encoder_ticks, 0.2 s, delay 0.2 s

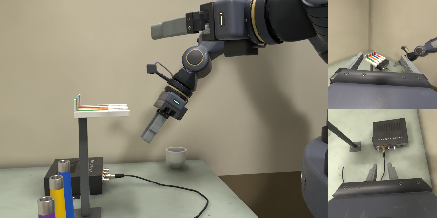R joints -38 49 -17 100 22 7 150, 538 63 126, 46 37 -81, 57 -82 -5, 30. L joints 54 -17 -4 142 87 73 40, 348 297 351, 93 -37 -7, -37 -93 3, 110. Torso joints 526. Camera 163 801 302, 40 -91 -13, -91 -41 0
1615,2600,1859,3187,2299,2129,3755,30,2664,1850,2001,3661,3036,2874,2505,110,526

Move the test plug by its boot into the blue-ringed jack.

1575,2750,1787,3051,2326,2181,3793,30,2665,1849,1999,3661,3034,2876,2506,110,526
